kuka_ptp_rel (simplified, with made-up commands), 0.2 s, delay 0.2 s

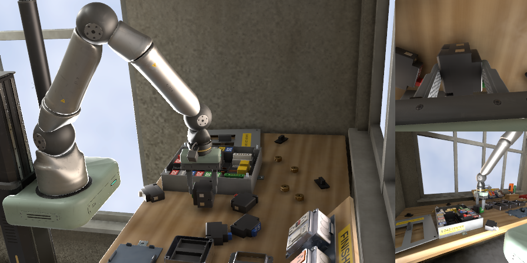R joints 18 29 33 124 -29 35 -61, 448 71 65, 0 -1 -100, -99 -12 0, 57. Torso joints 550. Camera 779 -1079 703, -26 90 -36, 97 25 -7

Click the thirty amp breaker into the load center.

PTP_REL {A1 -0.55, A2 0.18, A3 -3.54, A4 -0.68, A5 2.51, A6 -0.68, A7 8.08}
GRIP(47.3)
